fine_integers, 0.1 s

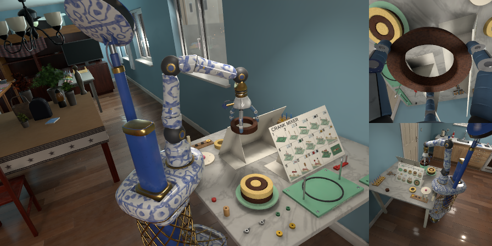R 276 -284 316, 2 0 -100, 97 24 2, 135, tips 0 -80 147, 65 37 148, -64 36 148. Base. Camera -786 -729 876, 72 56 -41, 55 -82 -16
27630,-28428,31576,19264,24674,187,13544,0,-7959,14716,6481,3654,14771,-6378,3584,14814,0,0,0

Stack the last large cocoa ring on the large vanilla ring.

23137,-31323,30002,19458,24571,64,12069,0,-7206,14936,5409,2819,15051,-5594,3128,15009,2,-7,0
